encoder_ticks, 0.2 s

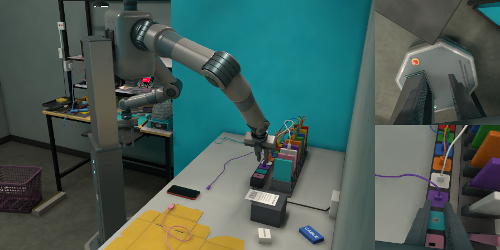R joints 58 78 -106 97 103 -14 -39, 499 -485 916, 42 35 -84, 64 -77 0, 24. L joints 40 -11 143 112 152 81 124, 85 328 736, -4 -23 -97, 99 -16 0, 40. Torso joints 938. Base. Camera -392 -1644 1605, 38 86 -35, 91 -41 0
2708,2932,843,3152,3214,1891,1604,24,2506,1922,3670,3318,3773,2969,3460,40,938,0,0,2048

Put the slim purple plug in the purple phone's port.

2775,3008,848,3238,3074,1734,1712,24,2506,1922,3669,3318,3773,2969,3461,40,938,0,0,2048
